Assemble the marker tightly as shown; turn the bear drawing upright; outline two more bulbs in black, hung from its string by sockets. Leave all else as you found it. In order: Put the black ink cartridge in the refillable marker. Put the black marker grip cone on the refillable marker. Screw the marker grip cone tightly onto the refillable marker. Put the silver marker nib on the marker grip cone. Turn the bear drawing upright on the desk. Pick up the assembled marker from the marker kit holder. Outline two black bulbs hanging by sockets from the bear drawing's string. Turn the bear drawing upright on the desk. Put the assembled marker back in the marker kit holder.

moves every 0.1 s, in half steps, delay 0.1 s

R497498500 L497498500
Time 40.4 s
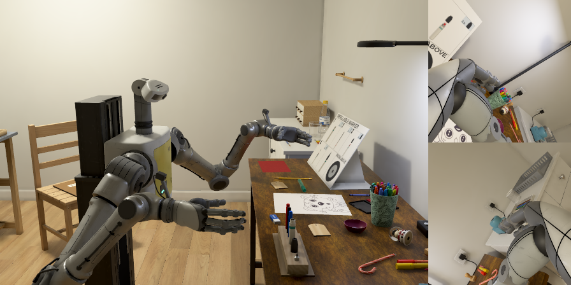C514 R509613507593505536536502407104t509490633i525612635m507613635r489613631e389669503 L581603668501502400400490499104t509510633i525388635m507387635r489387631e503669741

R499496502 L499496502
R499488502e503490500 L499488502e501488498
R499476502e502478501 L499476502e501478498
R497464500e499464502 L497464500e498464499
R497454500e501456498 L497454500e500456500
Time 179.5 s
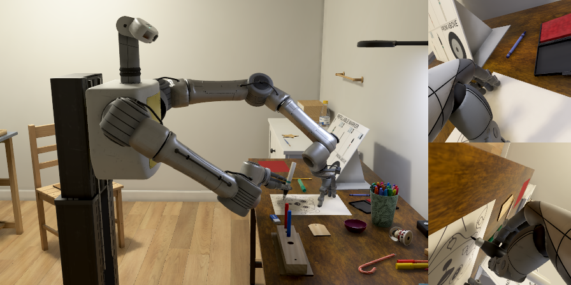C514 R572651651592536515478516596012t516534634i525562635m507563635r489563631e516614536 L610659640501600502444502417104t509509633i525388635m507387635r489387631e541552655

Rt495530488
R500502500t495530488
Rt495530488
R500498500t495530488
R498498499t495530488
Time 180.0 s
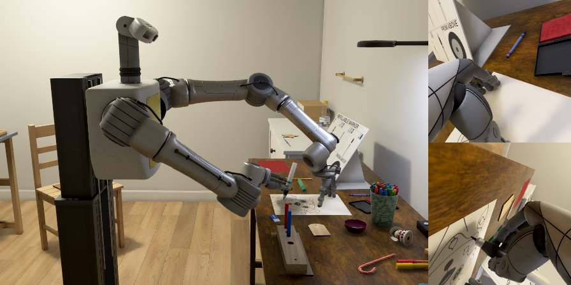C514 R572651651592536515478516596012t516534634i525562635m507563635r489563631e516615537 L610659640501600502444502417104t509509633i525388635m507387635r489387631e541552655

Rt495530488 Lm500497501
Rt495530488
Rt495530488
Rt495530488
Rt495530488
Rt495530488 Lm499496500
Rt495530488
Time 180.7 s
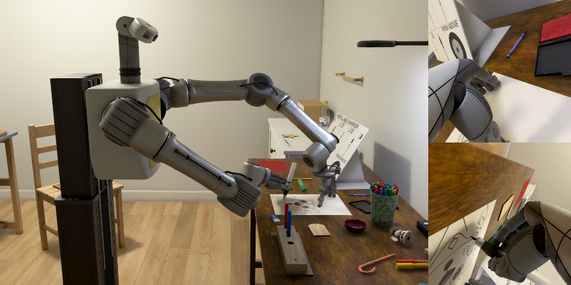C514 R572651651592536515478516596012t516534634i525562635m507563635r489563631e516615536 L610659640502600502444503417104t509509633i525388635m506387636r489387631e541552655

Rt495530488
Rt495530488
Rt495530488
Rt495530488
Rt495530488
Rt495530488
Rt495530488 Lm500496499
Rt495530488
Rt495530488
Rt495530488i497484493
Rt495530488
Rt495530488 Lm500497500
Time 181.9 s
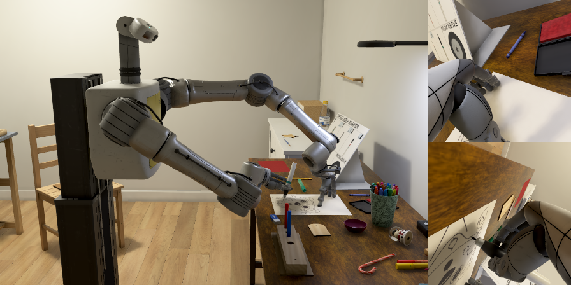C514 R572651651592536515478516596012t516534634i525562635m507563635r489563631e516615536 L610659640501600502444502417104t509509633i525388635m506387635r489387631e541552655

Rt495529488
Rt495529488
Rt495529488 Lm500497501
Rt495529488
R500500500t495529488
R500502500t495529488
Rt495529488
R500502500t495530488
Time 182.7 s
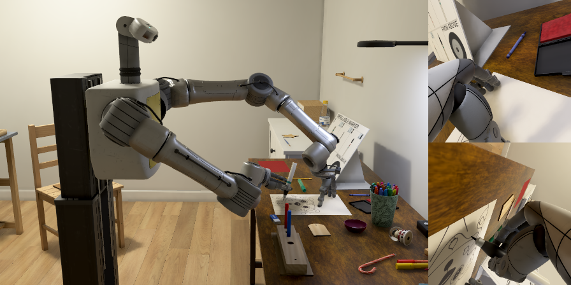C514 R572651651592536515478516596012t516534634i525562635m507563635r489563631e516615537 L610659640502600502444503417104t509509633i525388635m507387635r489387631e541552655

Rt495530488
R498504499t495530488
R498504499t495530488
R500500500t495530488 Lm499497500
R500498500t495530488
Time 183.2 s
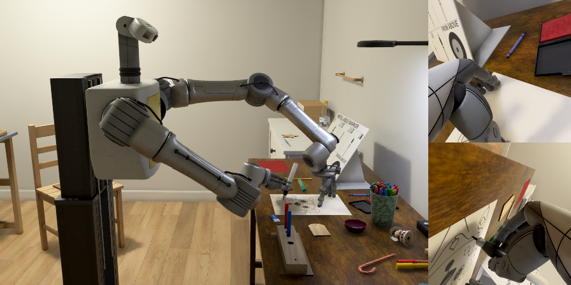C514 R572651651592536515478516596012t516534634i525562635m507563635r489563631e515615537 L610659640502600502444503417104t509509633i525388635m507387636r489387631e541552655

Rt495530488i498485494
Rt495530488
Rt495530488r500495498
Rt495530488
Rt495530488
Rt495530488
Rt495530488
Rt496530488
Rt496530488
Rt496530488
Rt496530488
Rt496530488 Lm500497499
Rt496530488
Rt496530488
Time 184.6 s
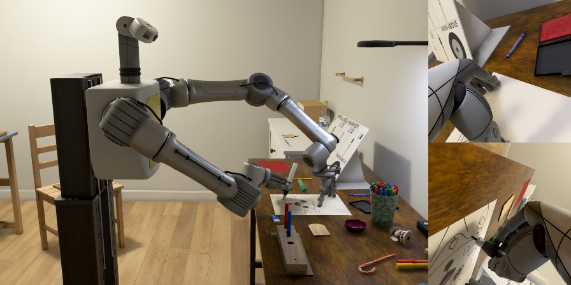C514 R572651651592536515478516596012t516534634i525562635m507563635r489563631e516615537 L610659640502600502444503417104t509509633i525388635m506387635r489387631e541552655

Rt496530488 Lm500497500
Rt496530488
Rt496530488
Rt496530488 Lm500497501
Rt496530488
Rt496530488 L496514502
Rt496530488
Rt496530488 L496514502
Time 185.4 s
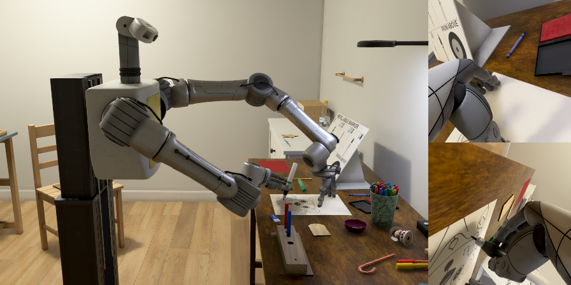C514 R572651651592536515478516596012t516534634i525562635m507563635r489563631e516615537 L610659640502600502444503417104t509509633i525388635m507387635r489387631e541552655

R501500498t496529488 L496512502
R504500498t496530488
Rt496530488
R503500500t496529488
Rt496529488
Rt496529488
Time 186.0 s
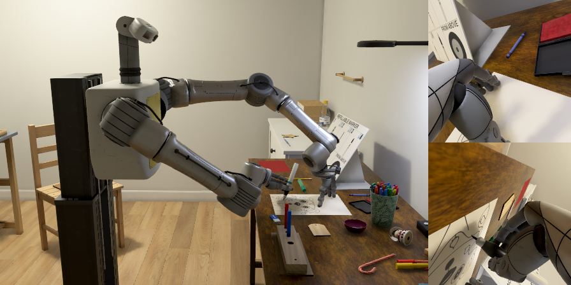C514 R573651651592536515478516596012t516534634i525562635m507563635r489563631e516615537 L610659640501600502444503417104t509509633i525388635m507387635r489387631e541552655

R496498499t496529488
R494498498t496529488
R493500500t496529488
R493500500t496530488 Lm499497500
Rt496530488
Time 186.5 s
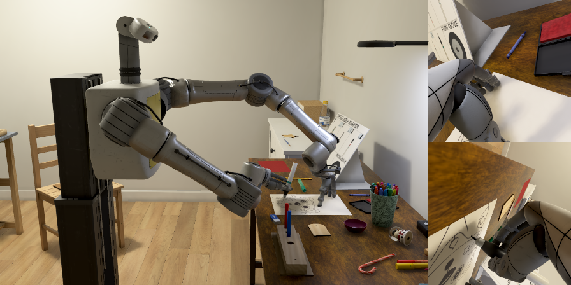C514 R572651651592536515478516596012t516534634i525562635m507563635r489563631e516615536 L610659640501600502444503417104t509509633i525388635m507387635r489387631e541552655

Rt496530488
R502500501t496529488
R500500503t496529488m499490496
R499500504t496529488
R499500504t496530488e507490508
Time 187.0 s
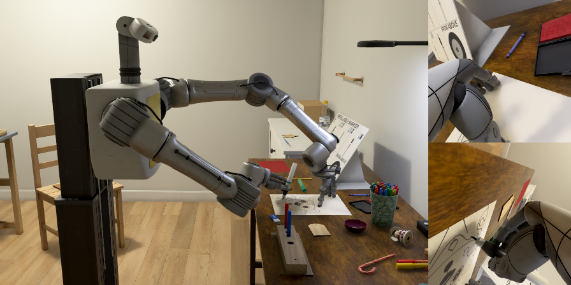C514 R572651651592536515478516596012t516534634i525562635m507563635r489563631e515615537 L610659640501600502444503417104t509509633i525388635m506387635r489387631e541552655

Rt496530488
Rt496530488
R497500500t496530488
R494500501t496530488e507490500
R493500500t496530488
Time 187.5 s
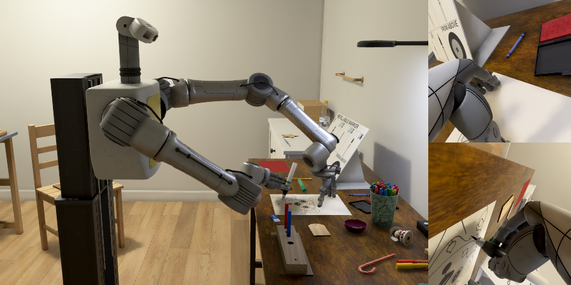C514 R572651652592536515478516596012t516534634i525562635m507562636r489563631e516613537 L610659640501600502444503417104t509509633i525388635m506387635r489387631e541552655

R494500498t497530488
Rt497530488
Rt497530488
R500500497t497530488
R499498494t497530488
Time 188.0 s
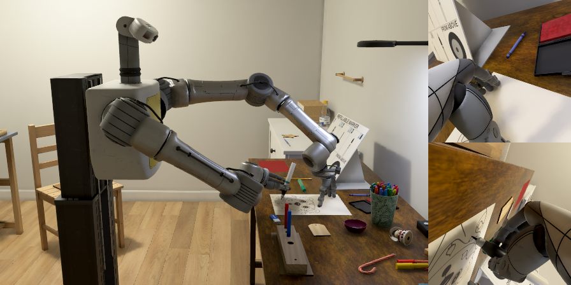C514 R571651652592536515478516596012t516534634i525562635m507562636r489563631e517612537 L610659640501600502444503417104t509509633i525388635m506387635r489387631e541552655

R499500492t497529488 Lm500497501
R499500492t497529488
R500500493t497529488
R500498493t497529488
R498498493t497529488m499490495 Lm500497500
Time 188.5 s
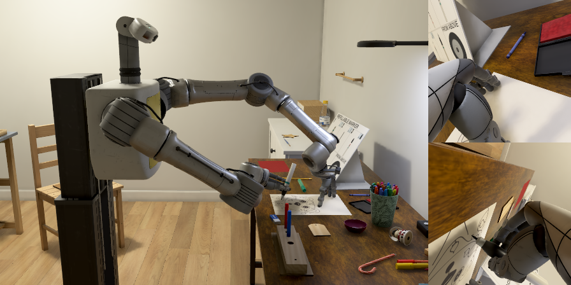C514 R571651651592536515478516596012t516534634i525562635m507562636r489562631e518612536 L610659640502600503444503417104t509509633i525388635m506387636r489387631e541552655

R495500494t497529488
R494500495t497529488
R492500497t497529488
R491500498t497529488 Lm500497499
R490500500t497529488
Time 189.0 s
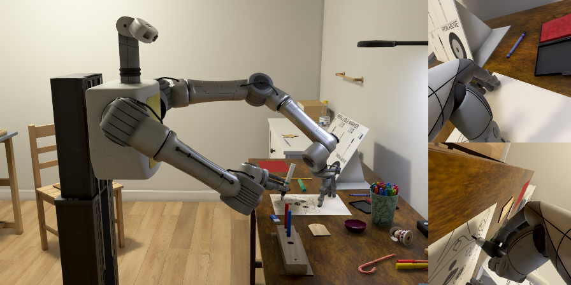C514 R570651649592536515478516596012t516534634i525562635m507562635r489562631e518613534 L610659640502600503444503417104t509509633i525388635m506387636r489387631e541552655

R492500501t497529488
R490500503t497529488
R492500504t497530488
R494500505t497530488
R494500505t497529488
